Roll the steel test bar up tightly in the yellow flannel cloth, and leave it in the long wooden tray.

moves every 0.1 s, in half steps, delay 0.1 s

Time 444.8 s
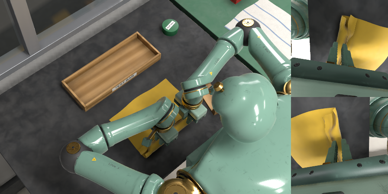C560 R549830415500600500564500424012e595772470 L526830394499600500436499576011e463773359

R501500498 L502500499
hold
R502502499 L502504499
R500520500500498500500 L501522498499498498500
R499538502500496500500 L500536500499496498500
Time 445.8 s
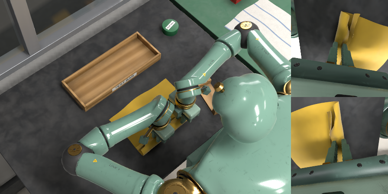C560 R543834422500600500566500425012e596774470 L521835401501600500434500575012e463776357

L495476506500500500504
L516480483
R500504500 L530496468
R500492500 L522514477
R503480497500500500504 L508524491
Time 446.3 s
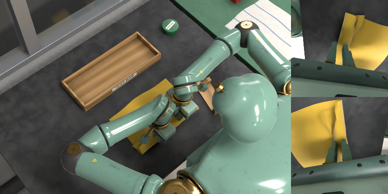C560 R542834423500600500566500425012e596773470 L524833397501600501434500575016e463776357

R516482483 L501518498
R528494468
R522512475
R506524494 L499504502
R489518512 L488502514e499490502
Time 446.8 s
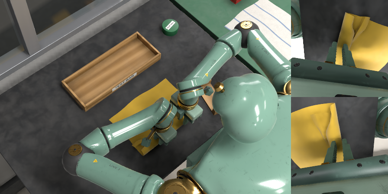C560 R546834418500600500566500425016e596775470 L524835397500600501434500575015e463777357

R477506526 L477502526
R472506532500500500500 L470502532500500500500
R471508534 L469504535
R471504534 L469502535
R472502532 L472502532
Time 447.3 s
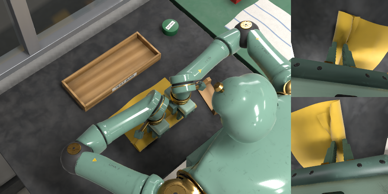C560 R539835426500600500566500425017e596773470 L517835405501600500434500575016e463774357

R481502520501500502497 L481502520
R492502509501500502509
hold
R499504502
hold
hold
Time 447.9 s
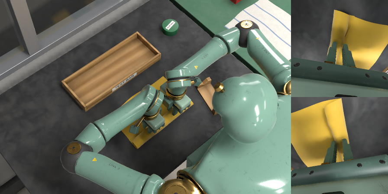C560 R537835429500600500566500425017e596773470 L515835408500600500434500575015e463773357

hold
hold
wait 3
R501490502e496486501
R502478499
R517480480
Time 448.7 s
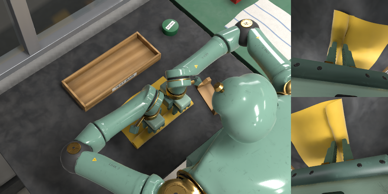C560 R537833429500600500566500425016e595771471 L515835408500600500434500575016e463773357

R531492465500498500500 L500502500
R523512474 L500490500
R509526489 L503478497
R501518498 L519480480500498500500
L533494463
